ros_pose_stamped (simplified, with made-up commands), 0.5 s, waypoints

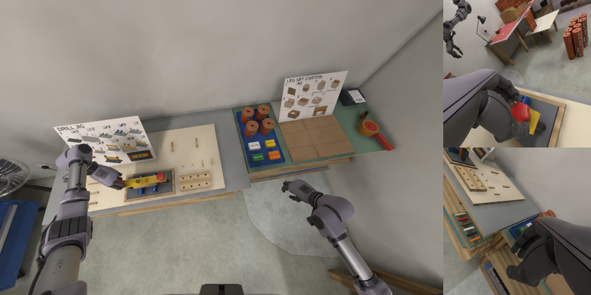R 310 -320 188, 0 0 -100, 82 57 0, 22, tips 15 29 124, 22 66 126, 5 65 125, -11 40 66, -27 38 60. L 362 532 155, 0 0 -100, 47 89 0, 35, tips 15 -21 125, 23 -72 126, 5 -70 125, -12 -43 56, -28 -40 51. Base. Head 0 66. Camera 220 0 928, 41 0 -91, 0 -100 0
right_pose: {position: {x: 0.3102, y: -0.3196, z: 0.1876}, orientation: {x: 0.462, y: 0.887, z: -0.001, w: 0.000}}
right_gripper: {position: 0.0218}
right_thumb: {thumb_x: 0.0149, thumb_y: 0.0287, thumb_z: 0.1241}
right_index: {index_x: 0.0221, index_y: 0.0659, index_z: 0.1255}
right_middle: {middle_x: 0.0050, middle_y: 0.0651, middle_z: 0.1253}
right_ring: {ring_x: -0.0113, ring_y: 0.0403, ring_z: 0.0661}
right_little: {little_x: -0.0271, little_y: 0.0377, little_z: 0.0595}
left_pose: {position: {x: 0.3623, y: 0.5320, z: 0.1545}, orientation: {x: 0.240, y: 0.971, z: 0.000, w: 0.001}}
left_gripper: {position: 0.0346}
left_thumb: {thumb_x: 0.0148, thumb_y: -0.0214, thumb_z: 0.1245}
left_index: {index_x: 0.0227, index_y: -0.0720, index_z: 0.1255}
left_middle: {middle_x: 0.0050, middle_y: -0.0702, middle_z: 0.1252}
left_ring: {ring_x: -0.0118, ring_y: -0.0428, ring_z: 0.0557}
left_little: {little_x: -0.0277, little_y: -0.0399, little_z: 0.0506}
base: {forward: 0.0000, left: 0.0000, turn_left: 0.000}
head: {pan: 0.000, tilt: 1.149}

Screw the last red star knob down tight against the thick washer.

right_pose: {position: {x: 0.3099, y: -0.3195, z: 0.1876}, orientation: {x: 0.462, y: 0.887, z: -0.001, w: 0.000}}
right_gripper: {position: 0.0214}
right_thumb: {thumb_x: 0.0150, thumb_y: 0.0294, thumb_z: 0.1241}
right_index: {index_x: 0.0226, index_y: 0.0667, index_z: 0.1253}
right_middle: {middle_x: 0.0050, middle_y: 0.0650, middle_z: 0.1251}
right_ring: {ring_x: -0.0114, ring_y: 0.0403, ring_z: 0.0658}
right_little: {little_x: -0.0273, little_y: 0.0375, little_z: 0.0589}
left_pose: {position: {x: 0.3623, y: 0.5313, z: 0.1541}, orientation: {x: -0.067, y: 0.998, z: 0.001, w: 0.000}}
left_gripper: {position: 0.0461}
left_thumb: {thumb_x: 0.0146, thumb_y: -0.0159, thumb_z: 0.1245}
left_index: {index_x: 0.0237, index_y: -0.0771, index_z: 0.1255}
left_middle: {middle_x: 0.0050, middle_y: -0.0774, middle_z: 0.1252}
left_ring: {ring_x: -0.0117, ring_y: -0.0396, ring_z: 0.0621}
left_little: {little_x: -0.0276, little_y: -0.0387, little_z: 0.0557}
base: {forward: -0.0001, left: 0.0000, turn_left: 0.000}
